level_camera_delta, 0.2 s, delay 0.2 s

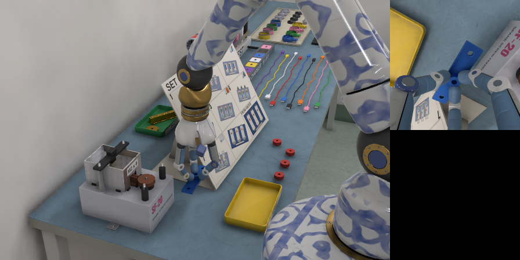R 2 611 891, 1 100 0, -92 1 38, 14, tips 0 -16 146, 12 7 145, -13 7 145. Base. Camera 714, 0 49 87, 100 0 0

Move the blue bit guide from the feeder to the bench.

R504562500500500500486t500503498i495497498m505498498 B500500500
